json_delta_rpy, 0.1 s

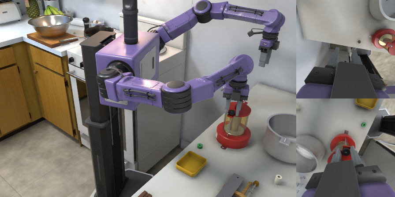R 516 -41 1005, -1 0 -100, -100 -9 1, 32. L 618 298 1102, 0 0 -100, -34 -94 0, 40. Base. Camera 528 -1101 1662, -29 81 -51, 94 34 0

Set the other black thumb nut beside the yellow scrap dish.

{"right": {"rotation": {"roll": -0.2, "pitch": 0.0, "yaw": -12.6}}}
